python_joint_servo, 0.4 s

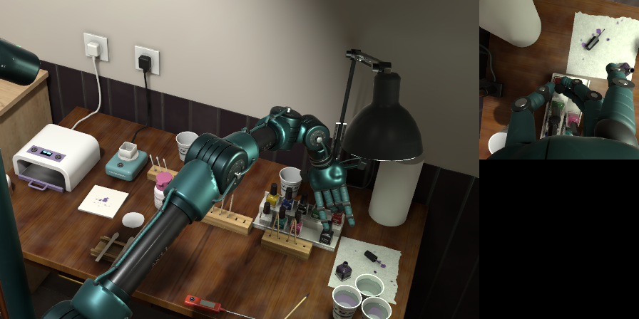R joints -30 63 48 37 51 120, 789 279 104, 36 -22 -91, -53 -85 0, 8, tips 0 -15 144, 35 80 144, 12 10 146, -12 13 146, -35 79 144. Camera -64 -776 1299, 36 69 -63, 91 -41 6
arm.servo_j([-0.522, 1.095, 0.831, 0.638, 0.894, 2.090])
arm.gripper.move(0.008)
arm.move_thumb(0.000, -0.015, 0.144)
arm.move_index(0.035, 0.080, 0.144)
arm.move_middle(0.012, 0.010, 0.146)
arm.move_ring(-0.012, 0.013, 0.146)
arm.move_little(-0.035, 0.079, 0.144)

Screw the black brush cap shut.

arm.servo_j([-0.537, 1.141, 0.746, 0.723, 0.940, 2.079])
arm.gripper.move(0.000)
arm.move_thumb(0.000, 0.000, 0.138)
arm.move_index(0.035, 0.080, 0.145)
arm.move_middle(0.012, -0.002, 0.142)
arm.move_ring(-0.012, 0.000, 0.141)
arm.move_little(-0.035, 0.078, 0.145)
